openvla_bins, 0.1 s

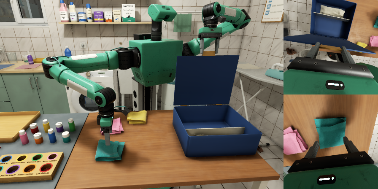R -157 202 799, 0 92 39, 7 39 -92, 80. L 368 -235 908, 1 99 17, -100 2 -5, 70. Base. Camera 1391, 0 -92 -39

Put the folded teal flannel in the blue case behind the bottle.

128 135 131 128 131 129 185 128 128 128 128 128 128 150 128 128 128
